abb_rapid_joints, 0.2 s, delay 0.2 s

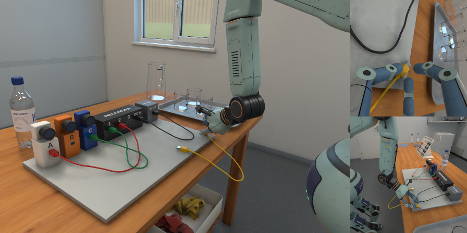R joints 16 55 132 15 -66 66, 440 -200 49, 67 -45 -59, -23 -88 41, 21, tips 0 -20 145, 16 9 145, -16 9 145. Torso joints 291. Base. Camera 95 548 389, 52 -78 -34, -82 -56 5
MoveAbsJ [15.7,55.0,131.7,14.7,-65.8,66.1], vmax, fine, tool0;
g_MoveTo 21.3;
Set_thumb [0.0,-19.8,145.4];
Set_index [15.7,9.0,145.2];
Set_middle [-15.6,9.1,145.0];
Set_torso [291.2];
Set_base [0.0,0.0,0.0];

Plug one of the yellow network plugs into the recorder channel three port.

MoveAbsJ [15.7,57.3,129.2,15.1,-65.6,66.2], vmax, fine, tool0;
g_MoveTo 27.3;
Set_thumb [0.0,-22.5,146.3];
Set_index [18.1,10.1,146.2];
Set_middle [-18.2,10.2,146.0];
Set_base [0.1,0.0,0.0];
